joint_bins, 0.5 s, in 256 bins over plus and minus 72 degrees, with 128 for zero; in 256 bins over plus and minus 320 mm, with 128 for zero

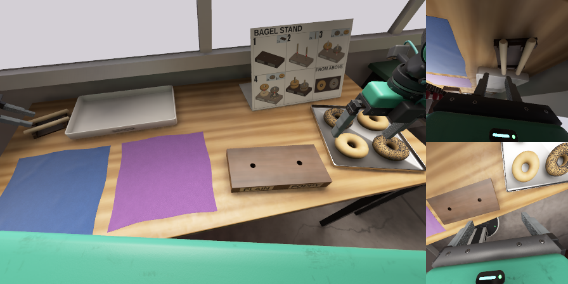R joints 103 73 -85 129 -76 101 -123, 418 -333 215, 0 0 -100, 0 -100 0, 110. L joints 37 76 -32 61 119 -87 87, 548 662 82, 28 -60 -75, 93 35 7, 38. Torso joints 557. Base. Camera 128 4 540, 60 3 -80, 4 -100 0

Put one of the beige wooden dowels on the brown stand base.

128 129 128 128 128 127 128 255 129 124 128 120 129 133 142 88 128 128 128 128
